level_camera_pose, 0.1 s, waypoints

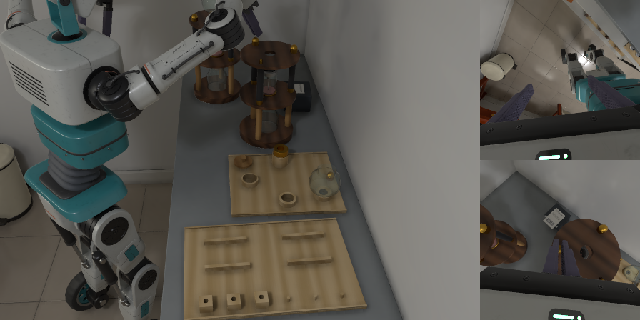R 58 611 1449, 41 87 27, 55 0 -83, 8. L -498 640 1461, -17 97 -20, 75 0 -67, 128. Base. Camera 984, 0 63 78, 100 0 0
R515653612541587527555500417008 L375660615483597480575500433128 B500500500

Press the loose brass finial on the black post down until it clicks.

R515653612541587528556500417000 L375660615483597481574500433128
